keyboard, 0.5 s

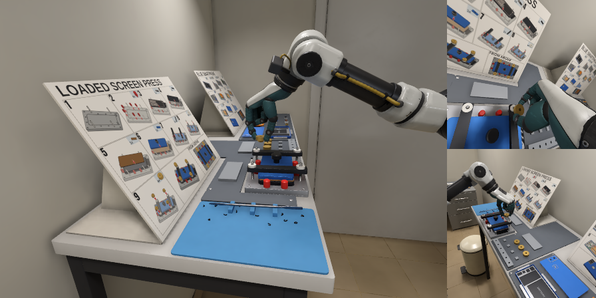R 87 156 581, -2 100 1, -75 -2 66, 10, tips 15 29 124, 16 63 125, 7 45 63, -10 43 56, -22 41 51. Base. Camera 240, -2 31 95, 100 6 0

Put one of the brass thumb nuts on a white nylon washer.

> a29 f3 s82 x10
